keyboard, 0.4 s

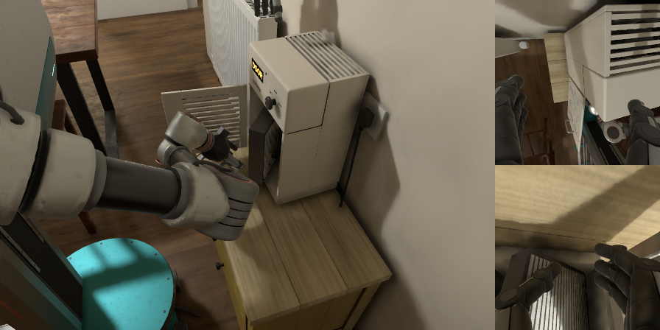R -39 713 727, 49 79 37, -61 0 80, 42, tips 0 -30 144, 23 29 146, 0 29 146, -23 30 146. L 63 351 911, 10 96 -25, 17 -26 -95, 126, tips 0 76 145, 23 -74 147, 0 -74 147, -23 -74 147. Base. Camera 782, 0 71 70, 100 0 0

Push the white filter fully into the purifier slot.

R> d28 s1 e1 z4
